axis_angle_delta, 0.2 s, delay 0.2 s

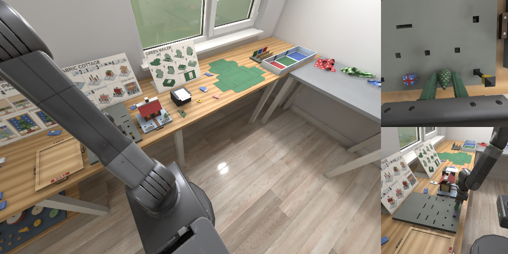R 441 77 41, 15 0 -99, 0 -100 0, 29. Base. Camera -106 -40 706, 51 -33 -80, -54 -84 0

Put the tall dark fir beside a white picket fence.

position: 0.5 -2.0 4.7; rotation: 0.87 -0.48 0.11 0.3; gripper: 1.9
base: 0.0 0.0 0.0
